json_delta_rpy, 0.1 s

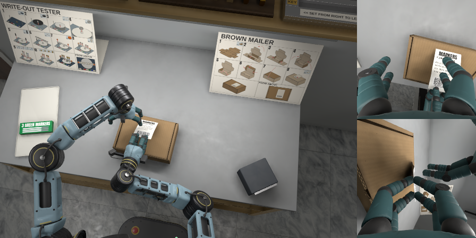R 506 73 970, 88 -5 -48, 48 -3 88, 0, tips 19 -12 129, 19 1 128, -19 2 129, -19 -10 130. L 567 151 981, -1 10 -99, 16 -98 -10, 102, tips 19 59 131, 19 -59 131, -19 -59 131, -19 59 131. Base. Camera 194 -157 2165, 33 8 -94, 18 -98 -2

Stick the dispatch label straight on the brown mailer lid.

{"right": {"position": {"x": -3.0, "y": -0.1, "z": -6.1}, "rotation": {"roll": 0.0, "pitch": 0.9, "yaw": 0.0}}, "left": {"position": {"x": -1.8, "y": -4.4, "z": -7.5}, "grip": 0.92}}
